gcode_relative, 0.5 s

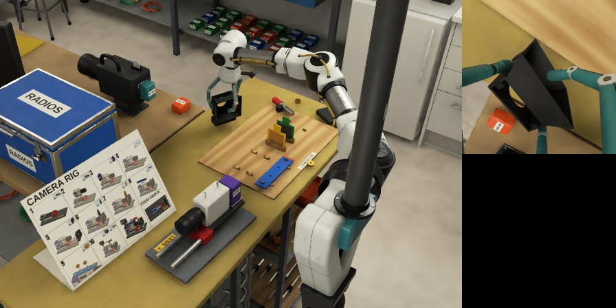R 709 -548 115, 14 -7 -99, -3 100 -8, 68, tips 0 -50 199, 17 10 195, -42 31 200. Base. Camera -286 839 1300, 44 -63 -64, -82 -58 1

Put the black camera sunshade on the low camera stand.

G91 G1 X-0.1 Y-0.6 Z2.7 A0.0 B0.0 C0.0 S48.2
M100 (thumb) 0.0 4.8 -1.4
M100 (index) -4.8 -3.4 -1.9
M100 (middle) 6.0 -4.8 -2.7
